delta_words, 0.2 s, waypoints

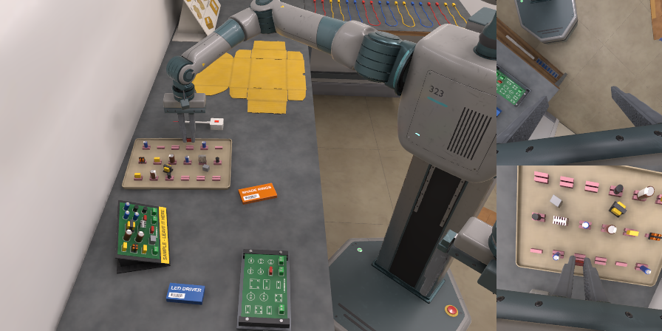R -195 939 1141, 0 100 0, -100 0 -1, 17. L 348 630 338, 0 100 0, 73 0 -69, 128. Base. Camera 992, 0 68 73, 100 -1 0

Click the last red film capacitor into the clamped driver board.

R right 30 up 70 near 70 ccw 10 close 17 L right 1 near 1 tipaway 0 B501501500
